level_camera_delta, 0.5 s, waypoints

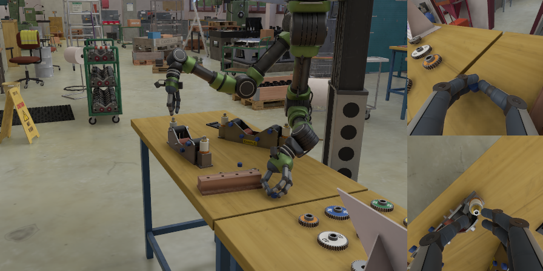R -137 440 1746, 0 100 1, 23 -1 97, 22, tips 0 -20 146, 12 19 146, -12 19 147. L 227 571 1193, -30 54 -79, -82 28 50, 5, tips 0 13 144, 12 -2 144, -12 -15 147. Base. Camera 595, 0 30 95, 100 0 0

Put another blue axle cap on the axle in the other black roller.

R499501500499499499501t500500500i500501500m500500500 L500487499500500500495t500496498i500500500m500508498 B501500500
